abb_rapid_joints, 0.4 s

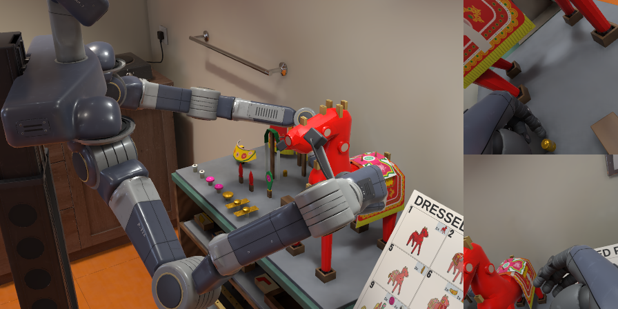R joints 62 64 -23 69 98 -96 11, 508 -378 339, 3 86 -51, 99 4 13, 29, tips 15 25 124, 21 69 125, 4 69 125, -12 70 122, -28 72 109. L joints 12 71 -76 40 97 -60 -56, 635 29 35, 0 1 -100, -30 95 1, 10, tips 15 -29 124, 15 -65 125, 6 -43 74, -10 -40 66, -22 -39 60. Torso joints 511. Base. Camera 134 -1200 832, 18 88 -44, 98 -21 -4
T_ROB_R: MoveAbsJ [62.3,63.8,-23.5,68.6,97.5,-96.3,11.2], vmax, fine, tool0;
T_ROB_R: g_MoveTo 29.4;
T_ROB_R: Set_thumb [14.8,24.7,124.2];
T_ROB_R: Set_index [21.0,68.9,125.2];
T_ROB_R: Set_middle [4.0,69.3,124.9];
T_ROB_R: Set_ring [-12.4,70.2,121.7];
T_ROB_R: Set_little [-27.6,72.2,109.0];
T_ROB_L: MoveAbsJ [12.4,71.0,-76.3,39.6,97.3,-60.0,-56.5], vmax, fine, tool0;
T_ROB_L: g_MoveTo 10.4;
T_ROB_L: Set_thumb [15.4,-28.6,124.0];
T_ROB_L: Set_index [15.0,-64.8,125.1];
T_ROB_L: Set_middle [6.4,-43.2,74.5];
T_ROB_L: Set_ring [-9.8,-40.3,65.9];
T_ROB_L: Set_little [-21.5,-39.0,59.8];
Set_torso [511.3];
Set_base [0.0,0.0,0.0];

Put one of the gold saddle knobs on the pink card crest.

T_ROB_R: g_MoveTo 29.3;
T_ROB_R: Set_thumb [14.7,24.7,124.3];
T_ROB_R: Set_index [21.0,69.7,124.9];
T_ROB_R: Set_middle [4.1,69.3,124.6];
T_ROB_R: Set_ring [-12.5,70.2,121.8];
T_ROB_R: Set_little [-27.5,72.0,109.0];
T_ROB_L: MoveAbsJ [12.2,70.5,-76.1,39.1,97.2,-59.6,-57.0], vmax, fine, tool0;
T_ROB_L: g_MoveTo 6.2;
T_ROB_L: Set_thumb [14.9,-32.1,124.0];
T_ROB_L: Set_index [15.5,-61.3,125.1];
T_ROB_L: Set_middle [6.3,-43.2,73.9];
T_ROB_L: Set_ring [-9.8,-40.4,66.2];
T_ROB_L: Set_little [-21.4,-39.1,60.0];
Set_base [0.0,-0.2,0.0];
